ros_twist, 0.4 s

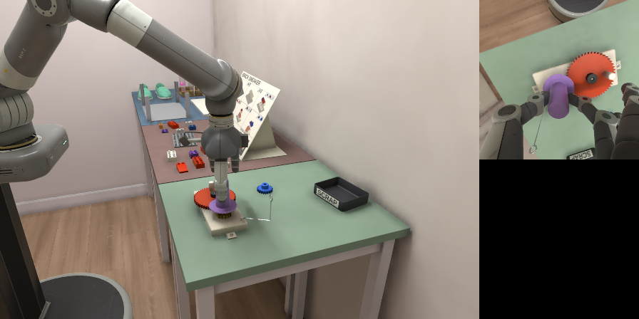R 641 -237 101, 0 0 -100, 17 99 0, 27, tips 0 -27 176, 30 115 165, 0 23 177, -30 115 165. Base. Camera 559 -1021 535, 15 90 -41, 99 -16 0

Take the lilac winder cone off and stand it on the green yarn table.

twist: {linear: {x: 0.000, y: -0.001, z: 0.051}, angular: {x: 0.00, y: 0.00, z: 0.00}}
gripper: {position: 0.013}
thumb: {thumb_x: 0.000, thumb_y: 0.000, thumb_z: 0.000}
index: {index_x: 0.000, index_y: -0.023, index_z: 0.015}
middle: {middle_x: 0.000, middle_y: 0.000, middle_z: 0.000}
ring: {ring_x: 0.000, ring_y: -0.023, ring_z: 0.014}
cmd_vel: {linear: {x: 0.000, y: 0.000}, angular: {z: 0.000}}
